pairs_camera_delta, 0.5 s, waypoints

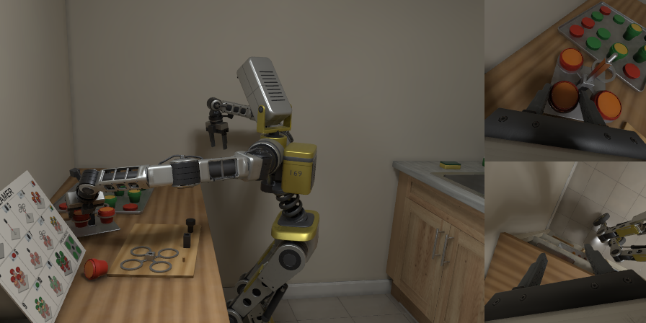R -115 -79 2053, 8 93 36, 75 18 -64, 72. L -544 171 1399, -43 53 73, 82 -10 56, 54. Base. Camera 607, 4 -97 -24

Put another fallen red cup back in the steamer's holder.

R: position x=+0 y=+0 z=+0 | L: position x=+0 y=-1 z=+0 rotation rx=+0.0 ry=+0.0 rz=+0.1 grip=+20 | base forward=+0 left=+0 turn_left=+0.0
